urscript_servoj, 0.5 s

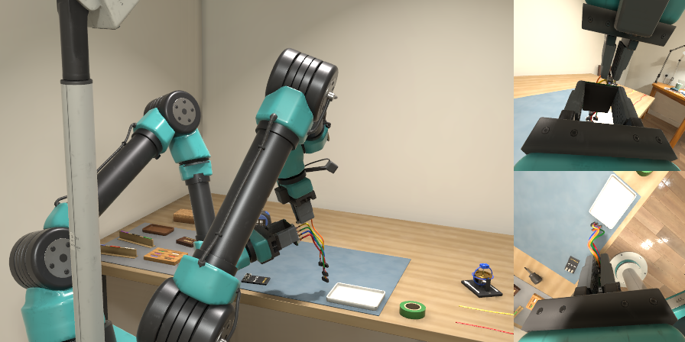R joints -23 35 97 135 -51 75, 582 -19 223, 31 -15 -94, -43 -90 0, 9. L joints -4 52 132 154 102 -20, 554 10 182, 86 -41 30, -43 -90 0, 44. Camera -665 -972 739, 72 64 -25, 67 -74 1
servoj([-0.4068, 0.6053, 1.6965, 2.3621, -0.8873, 1.3159]) # right
rq_move(231) # right
servoj([-0.0640, 0.9145, 2.3035, 2.6827, 1.7817, -0.3548]) # left
rq_move(136) # left

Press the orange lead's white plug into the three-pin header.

servoj([-0.4067, 0.5999, 1.7136, 2.3691, -0.8631, 1.2867]) # right
rq_move(254) # right
rq_move(163) # left
